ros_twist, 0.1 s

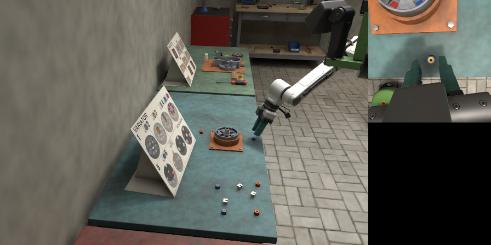R 732 -140 49, 32 19 -93, 50 -86 0, 32. Base. Camera 362 1235 799, 43 -78 -46, -87 -49 1

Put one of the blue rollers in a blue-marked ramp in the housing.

twist: {linear: {x: 0.009, y: -0.007, z: -0.030}, angular: {x: 0.00, y: 0.00, z: 0.00}}
gripper: {position: 0.032}
cmd_vel: {linear: {x: 0.000, y: 0.000}, angular: {z: 0.00}}
